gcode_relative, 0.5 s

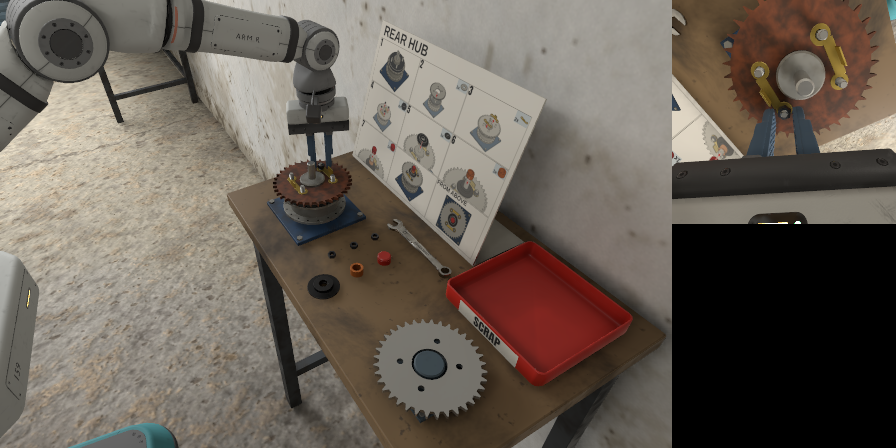R 735 163 96, 0 0 -100, -96 29 0, 18. Base. Camera 498 -594 605, 25 72 -65, 93 -36 -4

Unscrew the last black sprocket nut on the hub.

G91 G1 X-3.6 Y-0.3 Z-0.1 A0.0 B0.1 C47.1 S9.1
